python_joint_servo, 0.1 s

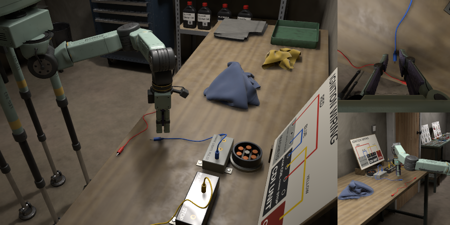R joints -39 99 83 88 79 98 -78, 769 -63 64, -4 -2 -100, 46 -89 0, 27. Torso joints 579. Base. Camera 1152 -807 712, -35 73 -58, 92 40 -5
arm.servo_j([-0.674, 1.727, 1.445, 1.532, 1.372, 1.712, -1.363])
arm.gripper.move(0.027)
torso.move(0.579)
base.move(0.000, 0.000, 0.000)

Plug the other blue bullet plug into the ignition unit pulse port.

arm.servo_j([-0.674, 1.720, 1.451, 1.537, 1.378, 1.704, -1.366])
